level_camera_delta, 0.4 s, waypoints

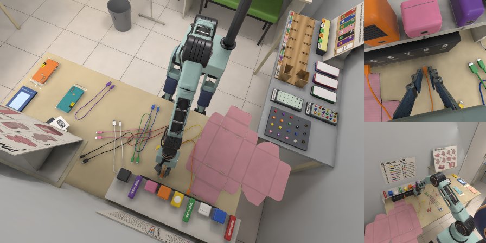R 8 1069 156, -12 94 -32, -95 -2 32, 22. Base. Camera 1105, 9 92 38, 100 -10 0

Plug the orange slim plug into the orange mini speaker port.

R500516500500500500500 B500500500
